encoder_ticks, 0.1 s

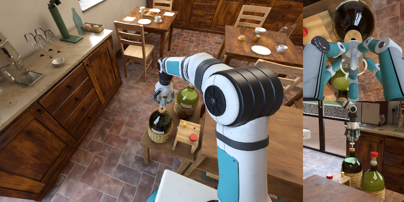R joints -36 30 92 0 58 15, 525 343 416, 0 0 -100, 93 36 0, 35, tips 0 -26 145, 25 -8 145, 15 20 145, -14 20 145, -24 -7 145. Torso joints 719. Camera 14 217 1040, 60 23 -77, 37 -93 0
1635,2394,3092,2048,2705,2223,35,0,-26,145,25,-8,145,15,20,145,-14,20,145,-24,-7,145,719

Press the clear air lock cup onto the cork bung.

1635,2403,3098,2048,2690,2223,20,0,-5,135,-4,0,127,-1,-4,129,4,-2,128,3,-1,129,719
